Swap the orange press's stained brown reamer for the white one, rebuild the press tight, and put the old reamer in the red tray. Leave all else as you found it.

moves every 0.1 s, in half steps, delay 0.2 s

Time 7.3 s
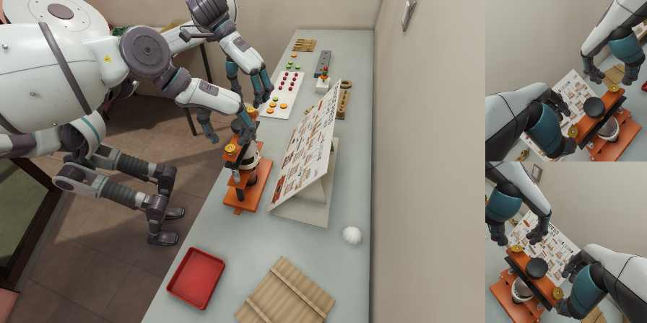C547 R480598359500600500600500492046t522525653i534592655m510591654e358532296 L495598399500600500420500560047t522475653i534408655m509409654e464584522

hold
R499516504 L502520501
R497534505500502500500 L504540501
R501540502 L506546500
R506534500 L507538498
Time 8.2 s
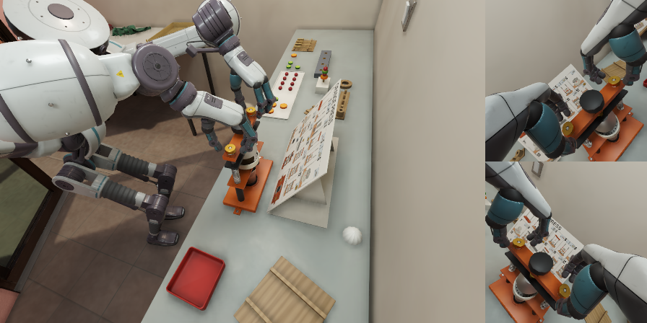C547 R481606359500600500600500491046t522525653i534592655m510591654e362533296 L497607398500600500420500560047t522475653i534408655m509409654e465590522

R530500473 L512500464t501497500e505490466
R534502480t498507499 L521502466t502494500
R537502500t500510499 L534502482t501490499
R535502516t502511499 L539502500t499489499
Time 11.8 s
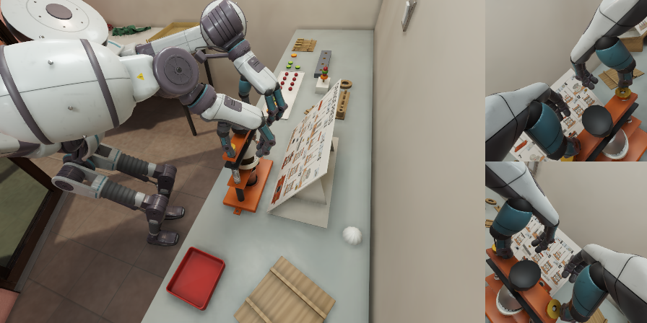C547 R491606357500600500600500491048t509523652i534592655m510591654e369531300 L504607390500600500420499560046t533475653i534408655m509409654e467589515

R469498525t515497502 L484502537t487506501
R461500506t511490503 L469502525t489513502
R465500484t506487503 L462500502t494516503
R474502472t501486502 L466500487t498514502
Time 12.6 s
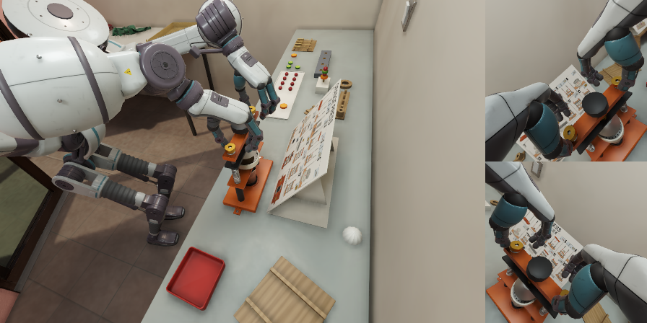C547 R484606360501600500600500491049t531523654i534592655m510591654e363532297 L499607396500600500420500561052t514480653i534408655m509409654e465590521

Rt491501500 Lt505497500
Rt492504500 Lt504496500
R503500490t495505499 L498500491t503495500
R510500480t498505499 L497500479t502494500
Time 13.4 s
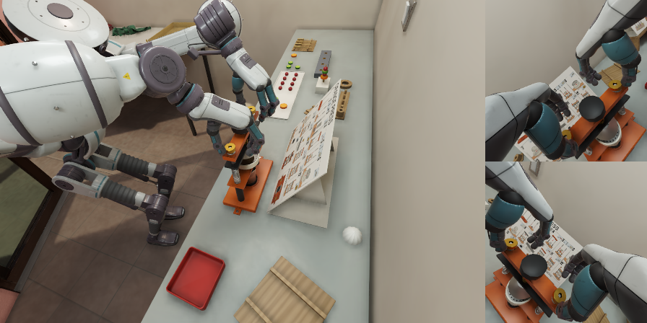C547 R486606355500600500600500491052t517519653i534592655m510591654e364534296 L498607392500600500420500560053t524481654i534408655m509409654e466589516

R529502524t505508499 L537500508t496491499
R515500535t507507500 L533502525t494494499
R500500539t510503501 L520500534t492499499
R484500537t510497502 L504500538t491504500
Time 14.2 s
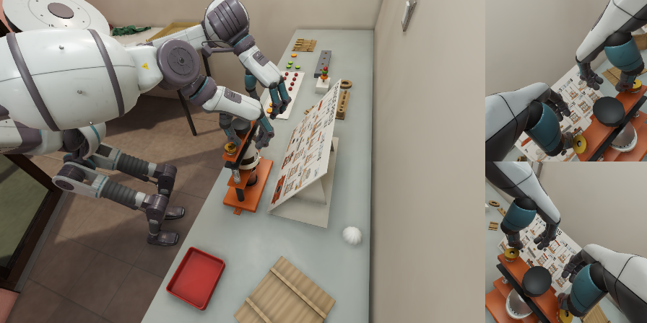C547 R489605363500600500600500491037t526534652i534592655m510591654e368529301 L505607397500600500420500560038t518467652i534408655m509409654e465590521

R484502467t495490501 L473502478t504508501e501488488
R500502463t492494500 L482500468t506505501
R515502467t491499499 L497500464t507501501
R528502479t492503499 L511502466t507496500
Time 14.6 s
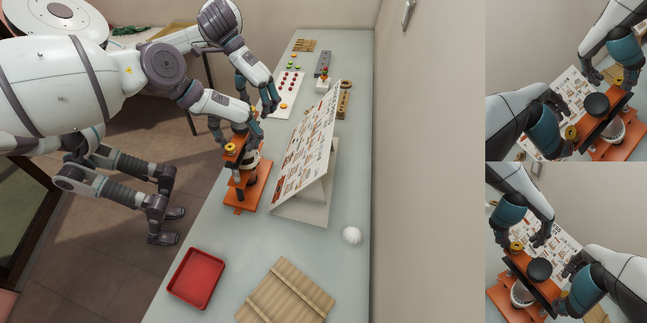C547 R484605359500600500600500491052t528519654i534592655m510591654e363534296 L499607396500600500420500560052t515481653i534408655m509409654e466589520

R535502493t494507499 L525502476t506492500
R535502507t498510499 L536502491t503489499
R529500522t502511500 L536502505t499488499
R518500534t506512500 L532502521t496489499
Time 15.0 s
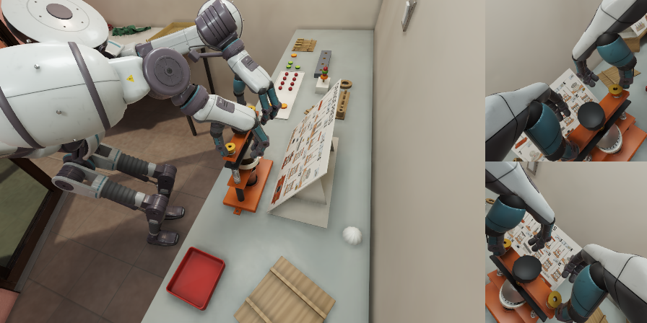C547 R489605354500600500600500491055t516516653i534592655m510591654e367533297 L501606389500600500420500560055t526484654i534408655m509409654e467588514

R502500540t511510500 L522502535t492492499
R485500540t513504501 L509502544t489498500
R471500530t513495502 L490502539t489506501
R463502513t508490502 L472500528t491511502
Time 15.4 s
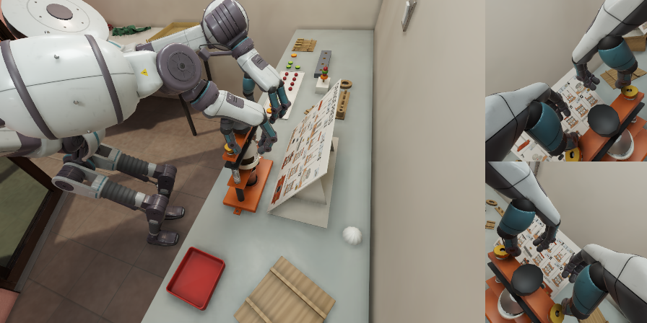C547 R492605360500600500600500492035t515536651i534592655m510591654e370530301 L507606392500600500420500560035t528463651i534408655m509409654e466589518

R465500491t504489502e470504490 L463498509t496510501e495496519
R472500474t501492501 L465500491t500508501e498494506
R488500468t498494501 L475502479t502506500e502492486
R503504466t494497500 L487502470t504502500e504494478
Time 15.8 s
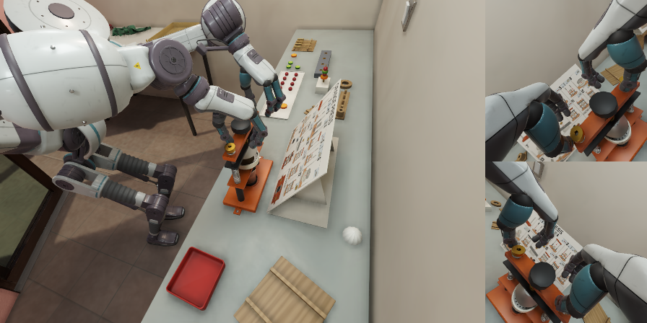C547 R485605362501600500600499491045t529526653i534592655m510591654e364531299 L501606398500600500420501560046t515474653i534408655m509409654e465589522

R518502472t494500500 L501500467t505499500e504490468
R528504479t494505499 L515502469t504495500
R537500493t496507499 L527500476t503493500
R537502510t500509499 L537504491t500491500
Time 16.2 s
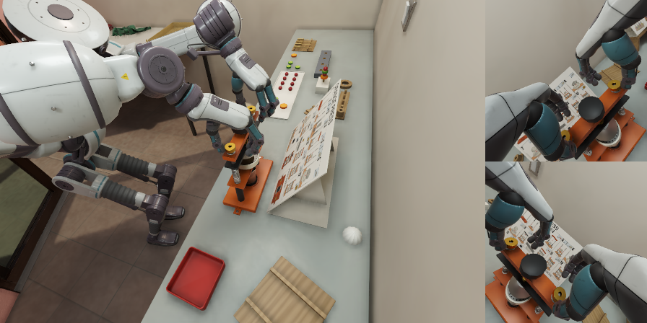C547 R485605355500600500600500491055t522516654i534592655m510591654e363533297 L498606392500600500420500560054t521483654i534408655m509409654e466588516

R529500524t503508499 L537502510t497492499
R515500537t507507500 L533502525t495495499
R499500541t508503500 L521500537t492499499
R484498537t508497502 L506500541t490505500
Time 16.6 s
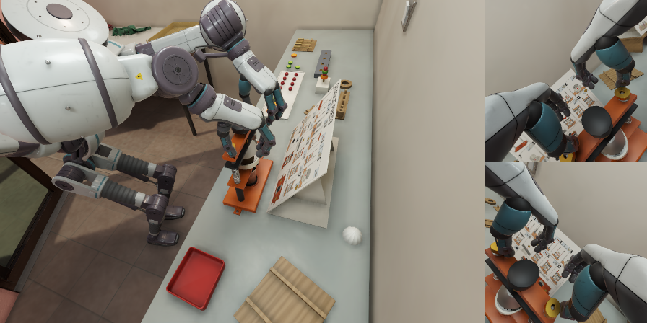C547 R492606356500600500600500491042t515529652i534592655m510591654e369531300 L504606389500600500420500560041t528470653i534408655m509409654e467588515

R471498525t507491502 L486500536t492510501
R464500509t503489502 L471500523t496512502
R463500490t500490501 L463500509t499508501e495494517
R465500476t498493501 L461500498t502506501
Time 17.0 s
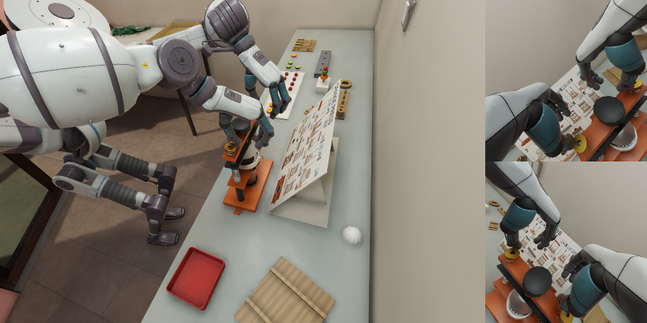C547 R489605363500600500600500491041t525530653i534592655m510591654e367529301 L505606398500600500420500560043t517472652i534408655m509409654e465590521

R469500477500504500500t497496500 L466500497500506500500
R473500491499514502500t496498500 L474500505499514502500t503500500
R485498502499520502500t497502500 L484500512499520502500t503497500
R494498507499522502500t498503500 L495500511500522500500
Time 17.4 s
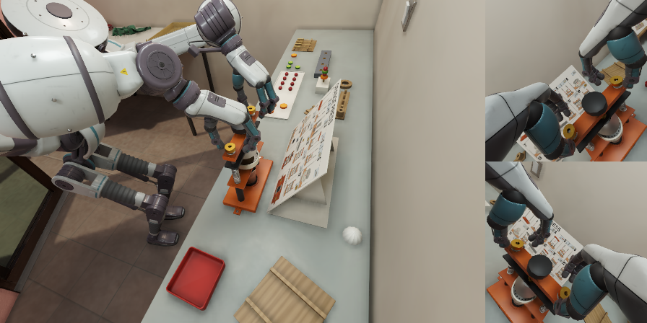C547 R481605359501600500599499488049t524522654i534592655m510591654e360531298 L497606397501600500422501563050t518479653i534408655m509409654e465590524

R499500504500518500500 L501500502500518500500
hold
L501500496501502502500
L499500498
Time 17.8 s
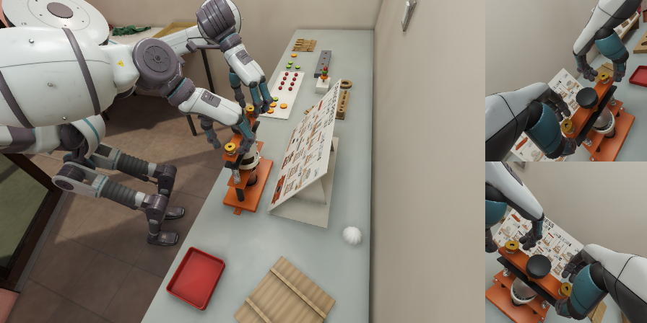C547 R480605360500600500597500474047t522524654i534592655m510591654e361526301 L496606399501600500432501573047t521476653i534408655m509409654e465592525

L499500502500500500500
Rt500504500i500496500m499496500 Lt501496500i500504500m500503500
R500500500t500506500i500494500m499495500 Lt501495500i500506500m500505500
Rm500495500 Lt501495500
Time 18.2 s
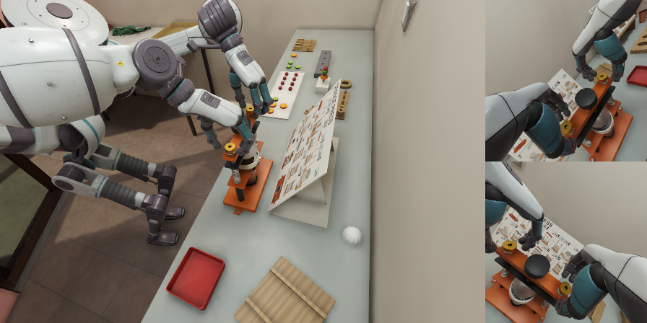C547 R479605360500600500597500474047t522524654i534591655m510591654e361526301 L496606399500600500432500573047t521476653i534408655m509409654e465592525

Rt500505500i500494500m500495500 Lt500495500i500506500m500505500
Rt499505500i500494500m500495500 Lt500496500i500506500m500505500
Rt499505500i500494500m500495500 Lt500496500i500506500m500505500
Rt500505500i500494500m500495500 L500500500t500495500i500506500m500505500
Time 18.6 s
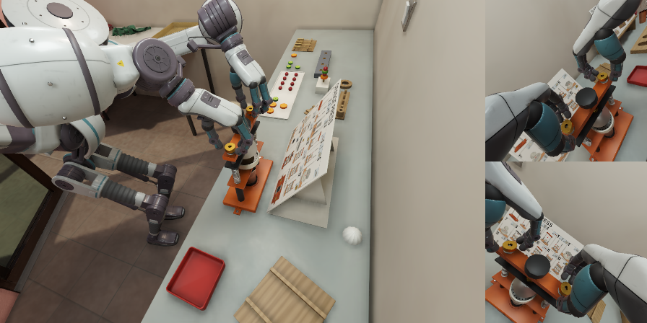C547 R479605359500600500597500474034t522530654i534584655m509585655e361526301 L496606399500600500432500573035t522470653i534416655m509415654e465592525

Rt500505500i500494500m500495500 Lt500495500i500506500m500505500
Rt500506500i500494500m500495500 Lt500495500i500503500m500505500
Rt500501500i500499500m500499500 Lt500500499i500500499m500505500
Rt500506498i499497499m500498499 Lm500505500
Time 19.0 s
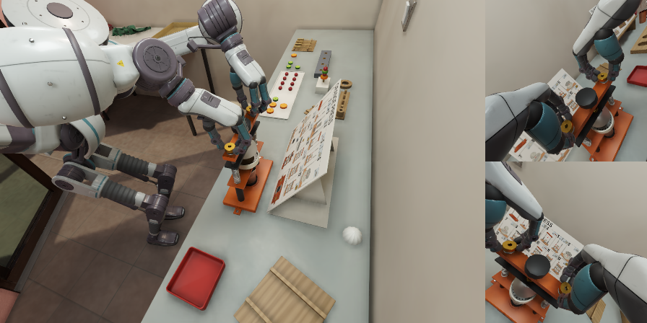C547 R480605360500600500597500474023t521536654i534577655m509579655e361526301 L496606399500600500432500573024t521465654i534422655m509421655e465592525

Rt501511497i499495498m500495498 Lt500496499i499504499m500501499
Rt501514496i499493498m500493497 Lt500491499i499507499m500502499
Lt500490499
R500500500500494500500t501514496i499493498m499493497 L500500500500494500500t501490498i499507498m500503498
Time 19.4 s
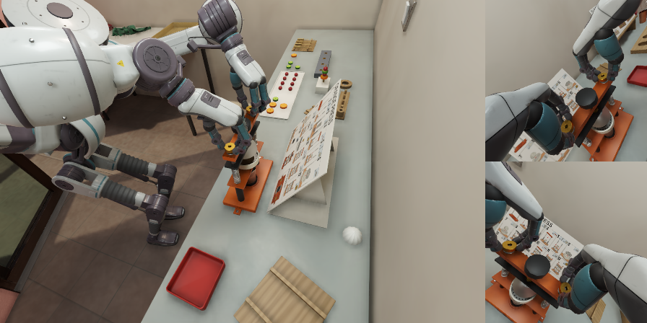C547 R480605360500600500597500474021t521537653i534576655m509579655e361526301 L496606399500600500432500573022t521465653i534422655m509424655e465592525

R500500500500484500500 L500500500500484500500
R501498498500474500500 L500498500500472500500t502490498m500504498
R501496498500468500500 L500496500500466500500e499472489
R500494500500464500500 L498494499500464500500t501489497i499508498
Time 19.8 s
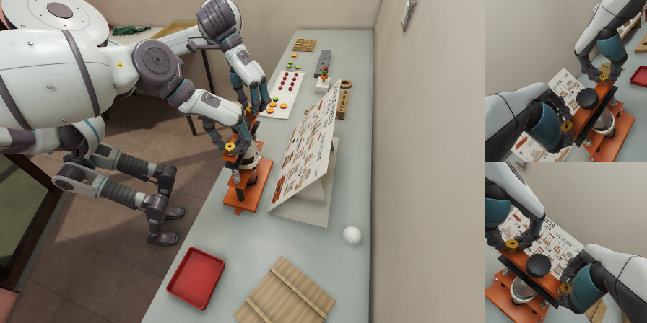C547 R479605360500600500598500482019t521538653i534576655m508578654e360530298 L496606399500600500426500567021t521464653i534422655m509424654e465591524

R500490500500462500500 L498490499500464500500t501488497m500504499
R500484500500472500500 L501482498501472498500t502486496m500505498
R501474498 L501472498i498509498
R490472491502502501500 L500476515t502487497
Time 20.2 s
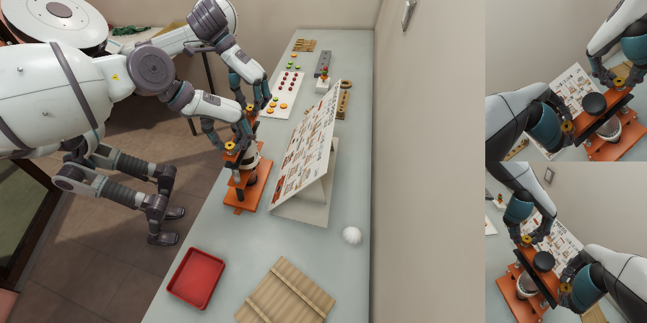C547 R480603360500600499600500509019t521538653i534576655m508578654e359538292 L496605399500600499411500545020t521463653i534422655m509424654e465585521

R472482474502506501500 L501490542
R455506453500510500500 L503514565500502500500e487514565
R443532435500512500500 L504540578e483530580
R441556433499512502500 L505558584501502502500e479542587
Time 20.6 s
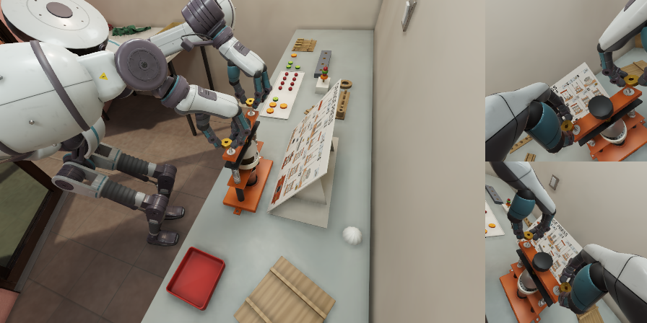C547 R476599355501600500600499508019t521538653i534576655m508578654e352544288 L496601404501600500410501543020t521463653i534422655m509424654e463585528

R448574440499512502500 L505568582501504502500
R459588454499512502500 L507578574
R469600469498512501500 L506588564500502500500
R482608481498512501500 L504596547500502500500e475554555
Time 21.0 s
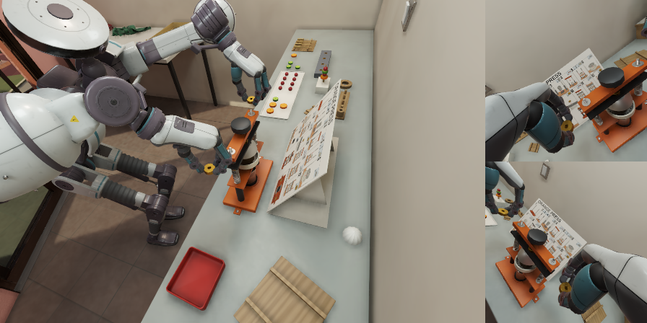C547 R464612342501600501600499499019t521538653i534576655m508578654e341569276 L497614422500600500411500545020t521463653i534422655m509424654e458596546

R492612492498512501500 L502604530e481554540
R497612497497512503500e509536496 L502606515501502502500e485556527
R496614499498512501500i498492498 L500610506501504502500e489558518
R498608499498512499500 L501604502e490554514
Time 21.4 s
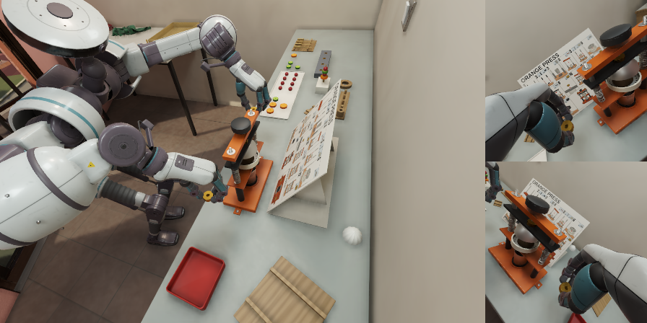C547 R461635339501600501600499491019t521538653i534576655m508578654e341587272 L497636431500600500411500546020t521463653i534422655m509424654e454608555

R498606499500512500500 L498606499500502500500e489556511
R498594499499510502500 L498594499e490550508
R498572499498508499500 L500572500e490540506
R498548501498506499500 L500552500e495526505
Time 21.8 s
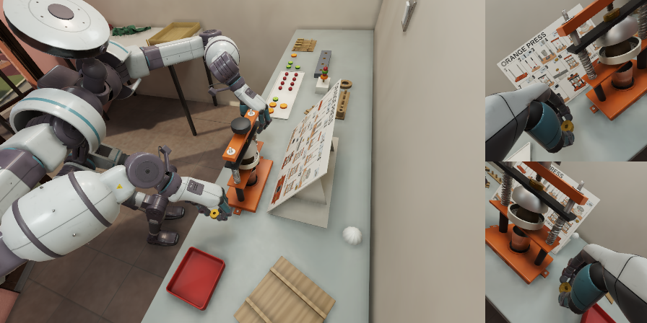C547 R461658339500600501598500482019t521538653i534576655m508578654e344598271 L497659431499600500412499548020t521463653i534422655m509424654e451619557

R498528501 L500528500
R500520500500502500500 L498520499500502500500
R501514498 L500514500
R500512500500502500500 L500512500
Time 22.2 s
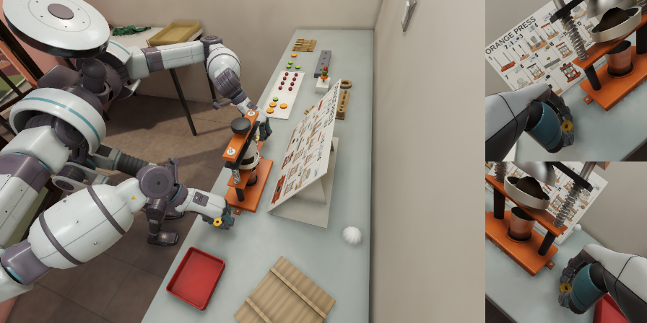C547 R461668339500600500598500478019t521538653i534576655m508578654e345606271 L498669431499600500412499548020t521463653i534422655m509424654e451624558

R500506500 L500506500
hold
hold
hold
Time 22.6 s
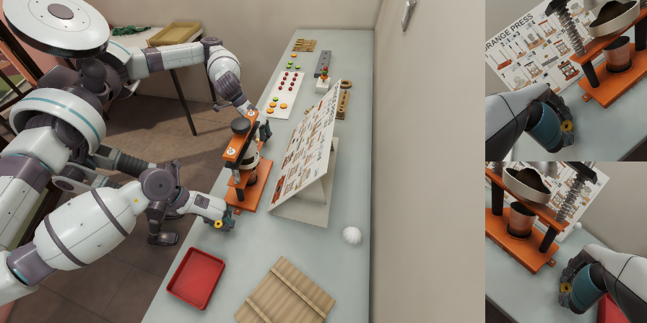C547 R461670339500600500597500477019t521538653i533576655m508578654e345607271 L498671431499600500413499549020t521463653i534422655m509424654e450625558

hold
R500502500t501506499i499496499m500497499 L500502500t501493498i500505498m500502499
R500504500t500501500i500499500m500499500 Lt500501500i500501500m500501500
R500502500t500499500i500501500m500501500 L500502500i500499500m500499500
hold
R500500500t500500499i500502500m500501500 Lt501500500i500498500m500498500
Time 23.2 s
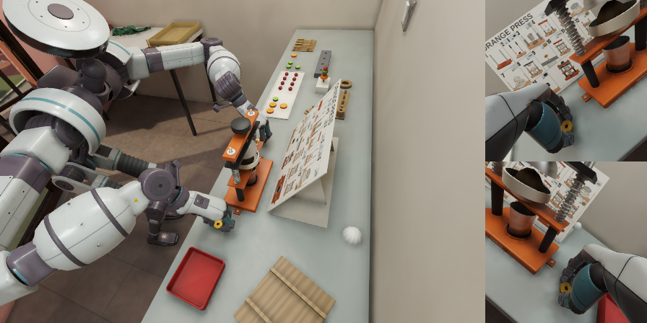C547 R461670339500600500597500477021t521536653i534576655m508578654e345607271 L497671431499600500413499549022t521465653i534422655m509424654e450625558

R500498500t500499500m500502500 L500498500i500498500m500498500
R500492500t500495500i500506500m500506500 L500486500t500504500i500493500m500495500
R500484500t501491500i499512499m500510500 L500472500501498498500t500508499i499489499m500492500
R500480500t501489500i500513499m501511500 L500458500t500510499i500489499m500489500
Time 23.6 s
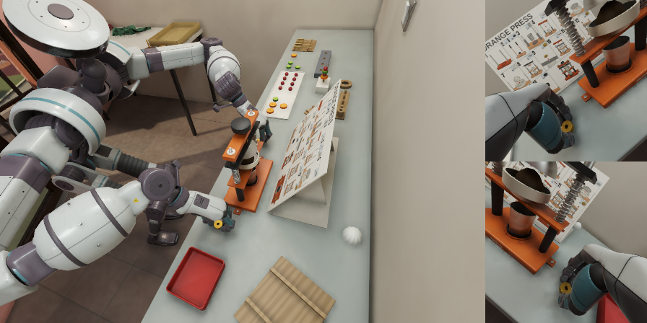C547 R461670339500600500597500477024t521535653i534579655m508581655e345607271 L497671431499600500413499549025t522466654i534420655m509422654e450624558

R500482500t501489500i500512500m501511500 L500446500500498500500t500511500i500490500m500488501
R500478500t500489500i500510500m501510500 L500424500500496500500t500510500i500491500m500488500e509454496
R500472500t500489500i500510500m500511500 L500406500500496500500t500511500i500490500m500488500
R500462500t500489500i500510500m500511500 L500392500500496500500t500511500i500490500m500488500
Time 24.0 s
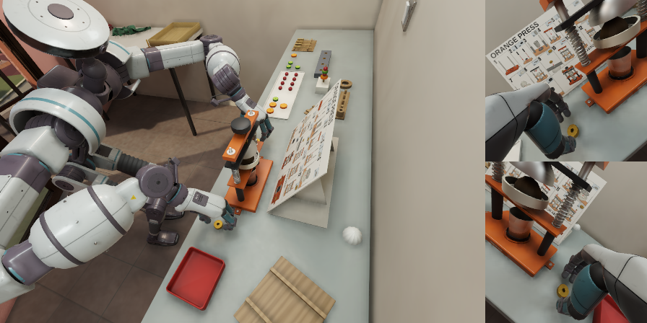C547 R461666339500600500597500477050t521523653i534593655m509594654e345605271 L497661431500600500412500547049t521477653i534407655m509409654e452618557

R500454500500502500500t500488500i500511500m500511500 L500390500499494502500t500511500i500490500m500489500e510442486
R500446500t500488500i500511500m500511500 L501388498t500506500e510436484
R500442500t500488500i500511500m500511500e504516501 L499388496500496500500t500503500e511438482
R499440498t500489500i500510500m500511500e510524501 L499392487502494501500e514440471
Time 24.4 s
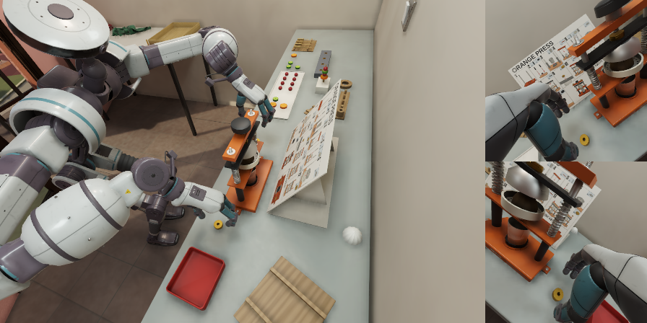C547 R461657339500600500597500476077t521510653i533606655m509607655e345606271 L498637431500600499410500544075t521490653i534395655m509395654e454606555

R501436496500502500500t500494500m500506500e518534503 L500392475502494501500e517434459
R500438494e522540502 L499402456500496500500e519440443
R501438490e522538502 L498414437500496500500e523444428
R501442488e526526505 L498428421500494500500e525446414
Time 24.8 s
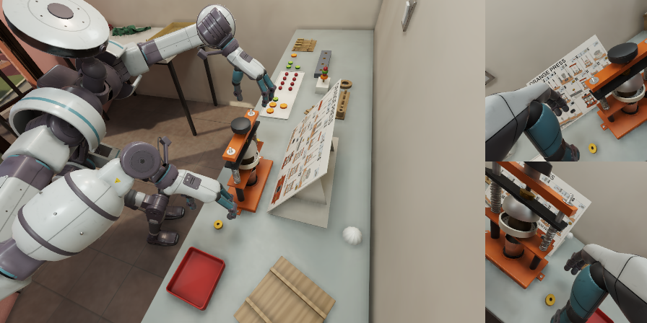C547 R461643338501600500597499476100t521498653i533617655m509618655e348612271 L497614428500600500409500541078t521491653i534393655m509393654e457593546

R502442484499502502500e524518502 L496440408e525448405
R502444478e515506500 L489452400501496498500e520452400
R502452478 L484464398501496498500e517460399
R502458478 L476476396e512466400
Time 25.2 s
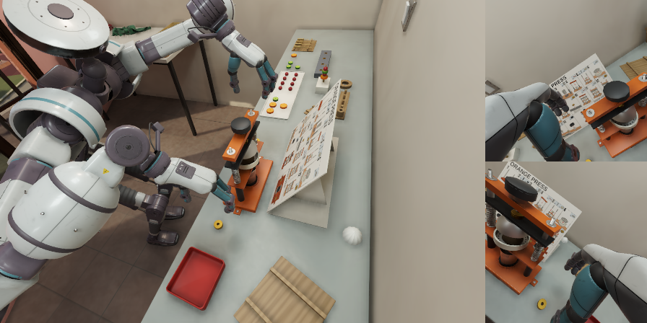C547 R461630335500600500597500475100t521498653i533618655m509618655e352615272 L497599410499600500407499538078t521491653i534393655m509393654e463581526

R503466480 L470488397e509476405
R502476484 L466508408e506486417
R501482488501502498500 L471522424
R500486492 L483532454
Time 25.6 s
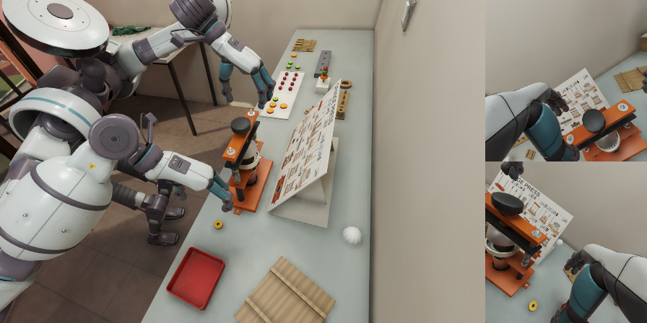C547 R461622331500600500597500475100t521498653i533618655m509618655e354615272 L491595387500600500407499536078t521491653i534393655m509393654e465575505

R500484492500500500500 L493534481
R502484494 L499534498
R502486492 L499530502
R502492494 L500518500
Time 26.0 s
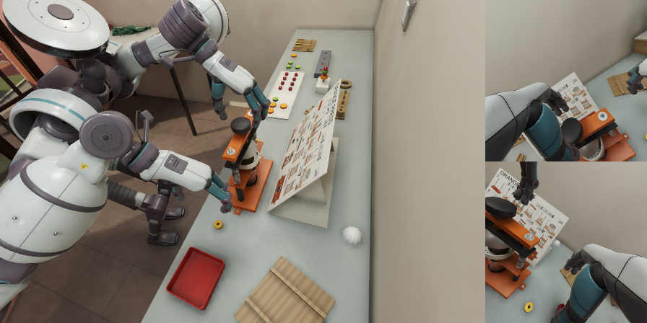C547 R461618328500600500597500474100t521498653i533618655m509618655e354615272 L488601379500600500407500536078t521491653i534393655m509393654e466579500

hold
hold
hold
R500500500
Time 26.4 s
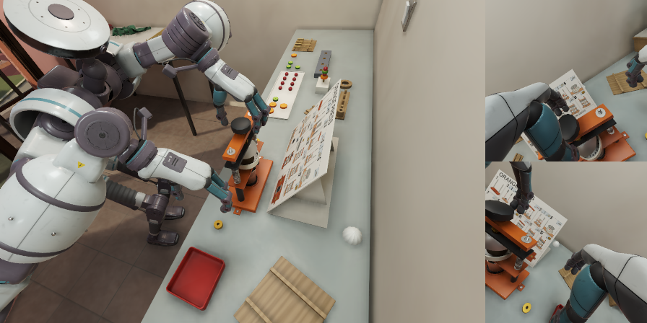C547 R462617328500600500597500474100t521498653i533618655m509618655e355615272 L488605379500600500407500536078t521491653i534393655m509393654e466580501

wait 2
Lt500495500i500503500m500503500
Lt500494500i500505500m500505500
Lt500494500
Lt500495500i500505500m500505500
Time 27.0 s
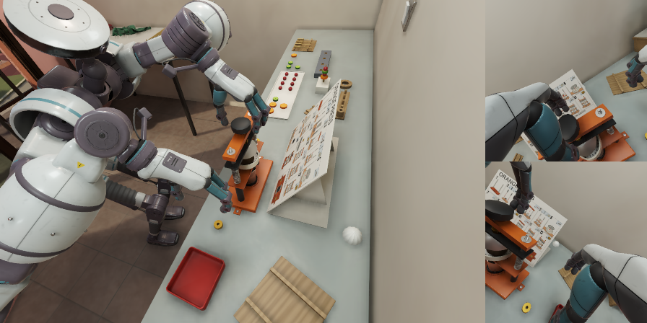C547 R462617328500600500597500474100t521498653i533618655m509618655e354615272 L488605379500600500407500536073t521488653i534395655m509395654e466580501

Lt500496500i500505500m500505500
Lt500496500i500505500m500505500
Lt500496500i500505500m500505500
Lt500496500i500505500m500505500
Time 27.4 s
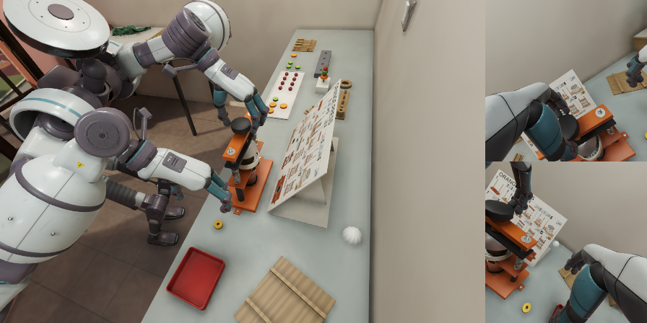C547 R462617328500600500597500474100t521498653i533618655m509618655e354615272 L488605379500600500407500536062t521483653i534402655m509401654e466580501

Lt500496500i500505500m500505500
Lt500496500i500505500m500505500
Lt500501500i500505500m500505500
Lt500496500i500502500m500502500
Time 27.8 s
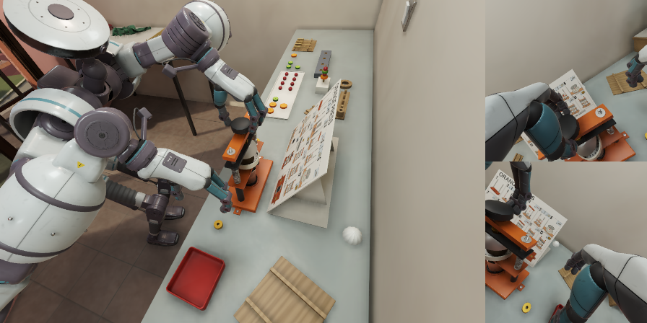C547 R462617328500600500597500474100t521498653i533618655m509618655e354615272 L488605379500600500407500536053t521480653i534407655m509407654e466580501

Lt501485498i499506499m500505499
Lt502473495i499510498m500509497
L500498500t502471494i499513497m500511496
L502494501t502471494i499516497m499514496
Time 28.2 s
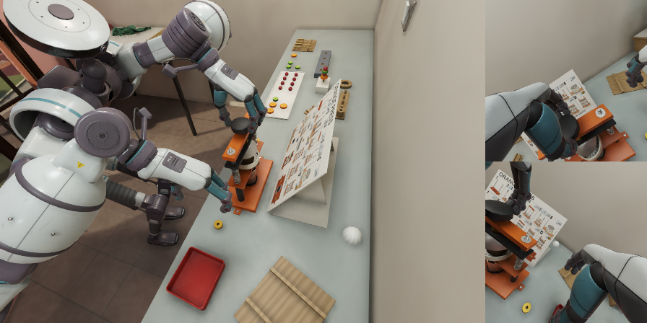C547 R462617328500600500597500474100t521498653i533618655m509618655e354615272 L488605379500600500407500536049t521478653i534408655m509408654e466580501

L502488501
L500480500t502471493
L500476500i498514497
L500472500
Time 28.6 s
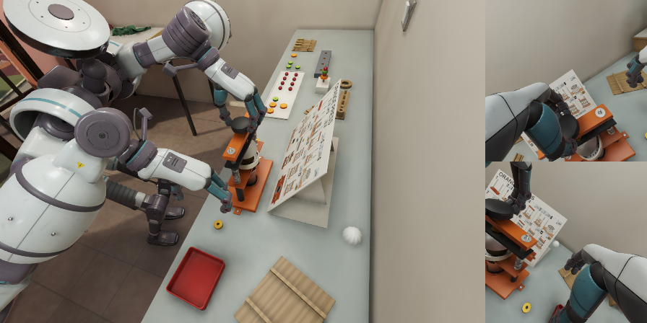C547 R462617328500600500597500474100t521498653i533618655m509618655e354615272 L488603379500600500407500536048t521478653i534410655m508410654e466579500

L500470500
L500464500
L500462500e494476498
L500460500e493472496
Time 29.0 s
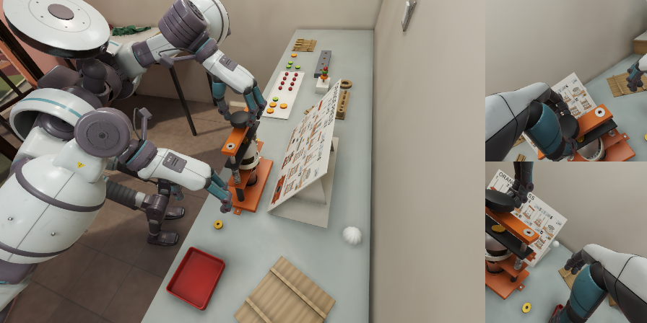C547 R462617328500600500597500474100t521498653i533618655m509618655e354615272 L488597379500600500407500536048t521478653i534410655m508410654e466577499

L499462502e494478498
L499464502e496484493
L500468500e495484495
L498478499e495484495
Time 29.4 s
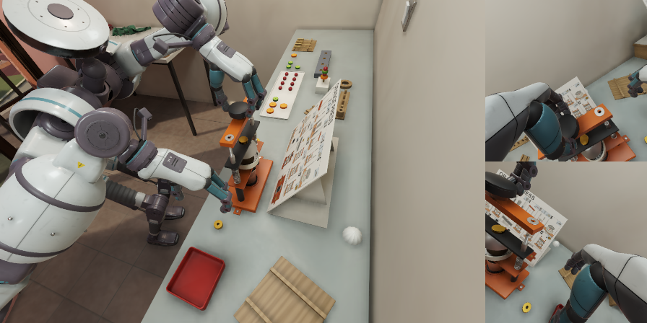C547 R462617327500600500597500474100t521498653i533618655m509618655e354614272 L488589379500600500407500536048t521477653i534410655m508410654e464572499

L500484500
L500490500
hold
hold
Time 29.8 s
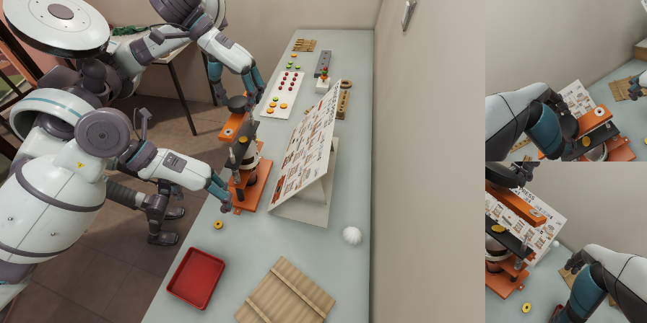C547 R462617328500600500597500474100t521498653i533618655m509618655e354615272 L488586379500600500407500536048t521477653i534410655m508410654e464570498

L501498511
R499498502 L506496522
R505486512500502500500 L511496536
R512472524 L513496545
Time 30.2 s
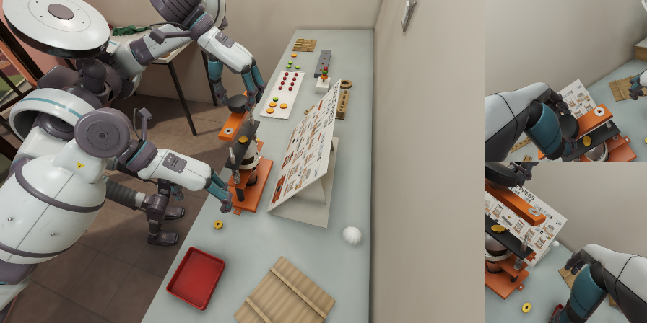C547 R462617327500600500597500474100t521498653i533618655m509618655e355615272 L489586381500600500407500536048t521477653i534410655m508410654e464570500

R520460534500502500500 L516498548
R523454539499504502500 L516498548
R522450541 L514498549e496504545
R523450545498502499500 L515496554e495506548
